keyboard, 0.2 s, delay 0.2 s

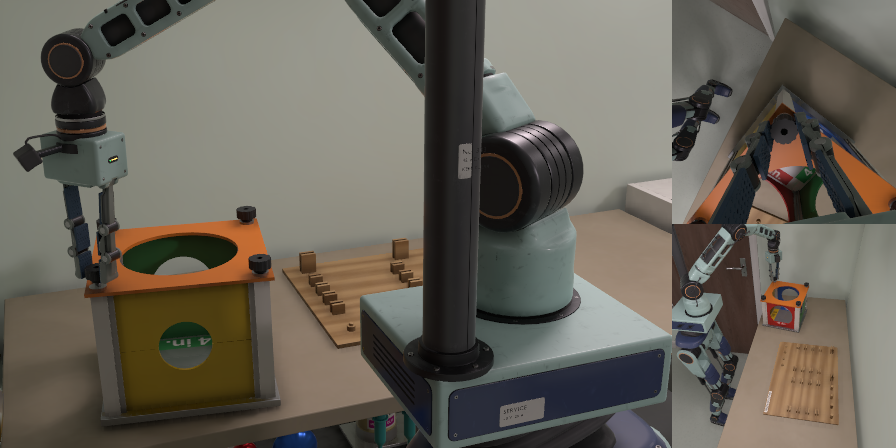R -339 449 1129, -2 100 -1, -89 -1 45, 30. Base. Camera 696, -1 33 94, 100 2 0

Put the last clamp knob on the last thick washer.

> f2 s1 e20 x30
